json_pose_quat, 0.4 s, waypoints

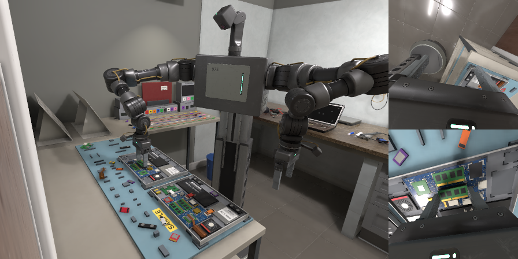R 392 -317 50, 0 0 -100, -43 -90 0, 66. L 397 338 159, 0 0 -100, 97 -26 0, 110. Base. Camera 1182 364 570, -85 -42 -32, -46 89 5
{"right": {"position": [0.392, -0.317, 0.050], "rotation": [0.000, -0.976, 0.219, -0.001], "gripper": 0.066}, "left": {"position": [0.397, 0.338, 0.159], "rotation": [0.002, 0.793, 0.609, 0.000], "gripper": 0.110}, "base": [0.000, 0.000, 0.000]}

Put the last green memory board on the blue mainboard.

{"right": {"position": [0.392, -0.317, 0.044], "rotation": [-0.002, -0.977, 0.215, -0.004], "gripper": 0.056}}
